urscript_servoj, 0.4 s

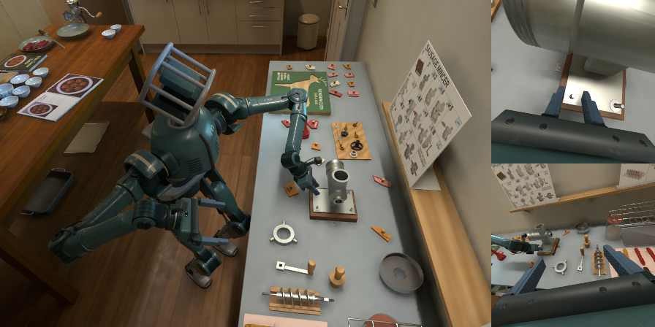R joints 97 86 -63 124 -67 50 -2, 432 -240 370, 66 64 -40, 70 -72 0, 110. L joints 94 51 -109 117 -130 82 106, 495 260 59, 49 30 -82, 52 -85 0, 33. Torso joints 345. Base. Camera 806 -557 1118, -45 52 -73, 79 61 -5
servoj([1.6849, 1.5054, -1.1075, 2.1582, -1.1780, 0.8813, -0.0364]) # right
rq_move(0) # right
servoj([1.6454, 0.8847, -1.9028, 2.0506, -2.2687, 1.4336, 1.8455]) # left
rq_move(177) # left
set_torso([0.345])
set_base([0.000, 0.000, 0.0000])

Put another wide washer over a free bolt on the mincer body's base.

servoj([1.6874, 1.5044, -1.1055, 2.1567, -1.1766, 0.8846, -0.0353]) # right
servoj([1.6856, 0.8992, -1.8937, 2.0876, -2.2285, 1.4727, 1.8487]) # left
set_torso([0.344])
